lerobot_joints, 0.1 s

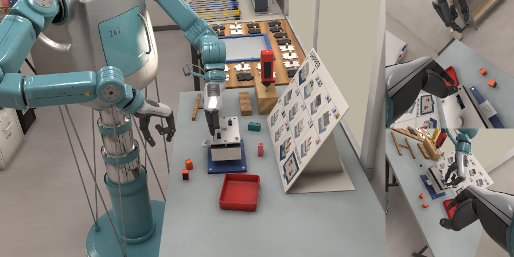R joints 44 68 -56 115 79 -49 -16, 410 -247 992, 0 0 -100, 57 82 0, 17, tips 15 24 124, 15 69 125, 7 44 74. L joints 47 4 -56 79 41 -65 -5, 473 -79 945, 0 0 -100, -50 87 0, 0, tips 15 -35 124, 16 -56 126, 6 -44 71. Torso joints 411. Base. Camera 1039 -1012 1599, -49 71 -51, 85 52 -9
{"right_j1.pos": 43.8, "right_j2.pos": 67.9, "right_j3.pos": -56.0, "right_j4.pos": 115.4, "right_j5.pos": 78.7, "right_j6.pos": -49.4, "right_j7.pos": -16.0, "right_grip.pos": 18, "right_thumb_x.pos": 15.2, "right_thumb_y.pos": 24.1, "right_thumb_z.pos": 124.0, "right_index_x.pos": 15.0, "right_index_y.pos": 69.3, "right_index_z.pos": 125.3, "right_middle_x.pos": 6.6, "right_middle_y.pos": 43.6, "right_middle_z.pos": 73.9, "left_j1.pos": 47.0, "left_j2.pos": 3.7, "left_j3.pos": -55.9, "left_j4.pos": 79.5, "left_j5.pos": 41.2, "left_j6.pos": -65.3, "left_j7.pos": -5.4, "left_grip.pos": 0, "left_thumb_x.pos": 15.2, "left_thumb_y.pos": -35.4, "left_thumb_z.pos": 124.1, "left_index_x.pos": 16.0, "left_index_y.pos": -56.4, "left_index_z.pos": 125.8, "left_middle_x.pos": 6.3, "left_middle_y.pos": -43.6, "left_middle_z.pos": 71.4, "t1.pos": 411.3, "forward.pos": 0.0, "left.pos": 0.0, "turn_left.pos": 0.0}

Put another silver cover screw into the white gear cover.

{"right_j1.pos": 43.8, "right_j2.pos": 67.9, "right_j3.pos": -56.0, "right_j4.pos": 115.4, "right_j5.pos": 78.8, "right_j6.pos": -49.3, "right_j7.pos": -16.0, "right_grip.pos": 18, "right_thumb_x.pos": 15.3, "right_thumb_y.pos": 23.9, "right_thumb_z.pos": 124.0, "right_index_x.pos": 15.2, "right_index_y.pos": 69.4, "right_index_z.pos": 125.3, "right_middle_x.pos": 6.5, "right_middle_y.pos": 43.6, "right_middle_z.pos": 74.0, "left_j1.pos": 46.6, "left_j2.pos": 3.7, "left_j3.pos": -56.0, "left_j4.pos": 79.3, "left_j5.pos": 41.0, "left_j6.pos": -64.7, "left_j7.pos": -5.6, "left_grip.pos": 0, "left_thumb_x.pos": 15.3, "left_thumb_y.pos": -37.3, "left_thumb_z.pos": 124.3, "left_index_x.pos": 16.3, "left_index_y.pos": -54.1, "left_index_z.pos": 125.1, "left_middle_x.pos": 6.3, "left_middle_y.pos": -43.6, "left_middle_z.pos": 71.2, "t1.pos": 411.3, "forward.pos": 0.1, "left.pos": -0.2, "turn_left.pos": 0.0}
